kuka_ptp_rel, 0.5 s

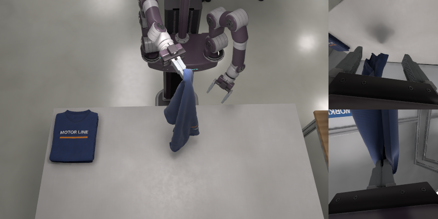R joints -10 -16 19 79 60 21 -60, 516 -39 838, 88 47 -4, -47 88 -2, 5. L joints 31 -13 53 125 82 37 -142, 320 189 291, 41 -45 -79, 59 79 -14, 94. Torso joints 844. Base. Camera 1091 -118 1732, -43 0 -90, 1 100 -1

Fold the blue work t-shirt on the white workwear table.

R: PTP_REL {A1 -2.69, A2 1.44, A3 2.00, A4 -2.98, A5 2.99, A6 -12.00, A7 -2.83}
R: GRIP(3.3)
L: PTP_REL {A1 -8.07, A2 4.61, A3 -6.64, A4 4.72, A5 -6.31, A6 -13.37, A7 12.89}
